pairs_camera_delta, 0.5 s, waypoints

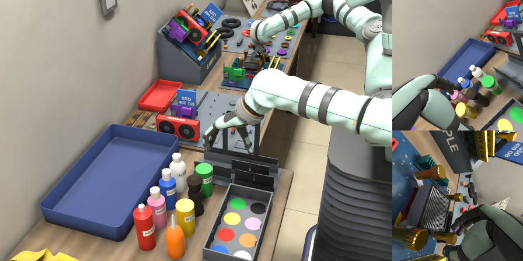R 283 -326 1764, 53 48 69, -49 -49 72, 28, tips 12 19 104, 20 59 105, 5 59 105. L 79 40 979, 9 82 57, 94 12 -33, 81, tips 13 10 103, 18 -89 104, 3 -90 105. Base. Camera 841, -4 -81 -58

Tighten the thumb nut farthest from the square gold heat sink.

R: position x=-6 y=-29 z=-19 rotation rx=-0.8 ry=-3.7 rz=-1.8 grip=-1 thumb thumb_x=+1 thumb_y=+1 thumb_z=+0 index index_x=+0 index_y=-1 index_z=+0 middle middle_x=+0 middle_y=+0 middle_z=+0 | L: position x=+0 y=+0 z=+0 | base forward=+0 left=+0 turn_left=+0.0
